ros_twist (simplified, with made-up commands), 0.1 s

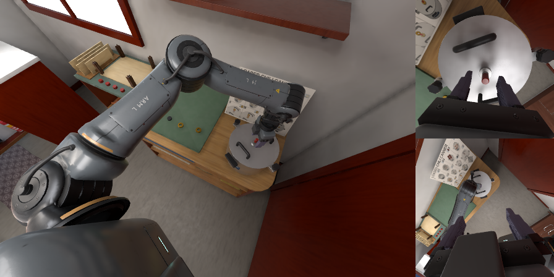R 450 -13 745, 16 11 -98, -31 -94 -16, 94. L 573 102 208, 0 0 -100, -64 -77 0, 55. Base. Head 47 63. Camera 203 46 790, 31 33 -89, 73 -68 0

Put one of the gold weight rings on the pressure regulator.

right_twist: {linear: {x: 0.000, y: 0.000, z: 0.000}, angular: {x: 0.00, y: 0.00, z: 0.00}}
right_gripper: {position: 0.094}
left_twist: {linear: {x: -0.044, y: 0.145, z: 0.083}, angular: {x: 0.00, y: 0.00, z: 0.00}}
left_gripper: {position: 0.056}
cmd_vel: {linear: {x: 0.000, y: 0.000}, angular: {z: 0.00}}
head: {pan: 0.00, tilt: 0.00}
